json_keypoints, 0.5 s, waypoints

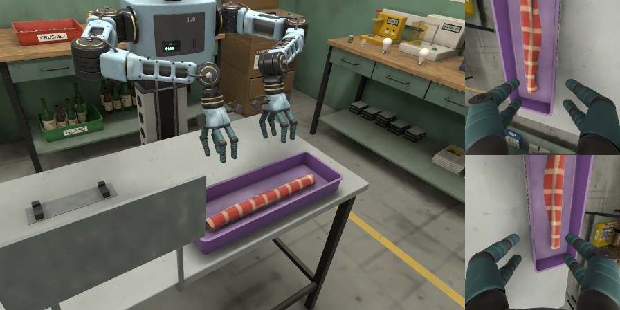R 572 -97 163, 35 1 -94, 94 1 35, 69, tips 19 -43 131, 19 42 131, -19 42 131, -19 -43 131. L 571 120 163, 34 0 -94, -94 -1 -34, 69, tips 18 43 131, 19 -43 131, -19 -43 131, -19 42 131. Base. Camera 1205 -506 673, -67 48 -56, 54 84 6
{"right": {"points": [530.8, -98.2, 275.2, 530.5, -97.7, 147.2, 614.0, -97.2, 178.0], "thumb": [18.7, -42.7, 130.7], "index": [18.6, 42.5, 130.7], "middle": [-18.6, 42.5, 130.9], "ring": [-18.6, -43.0, 130.8]}, "left": {"points": [530.1, 119.9, 276.2, 529.1, 119.8, 148.2, 612.9, 120.8, 178.6], "thumb": [18.5, 42.7, 131.0], "index": [18.6, -42.6, 131.3], "middle": [-18.6, -42.7, 131.3], "ring": [-18.6, 42.4, 131.1]}, "base": [0.0, 0.0, 0.000]}

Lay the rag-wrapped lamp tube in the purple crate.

{"done": true}
